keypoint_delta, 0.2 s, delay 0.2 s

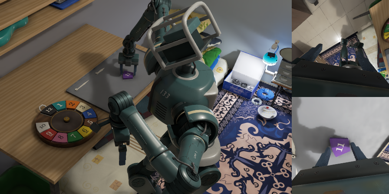R -17 1383 1801, 0 100 1, 100 0 -4, 64. L -28 1025 910, 0 100 0, -21 0 98, 110. Base. Camera 1412, 4 65 76, 100 -6 0

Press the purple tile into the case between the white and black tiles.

R501504501538500496458501500 L500500500 B500500500
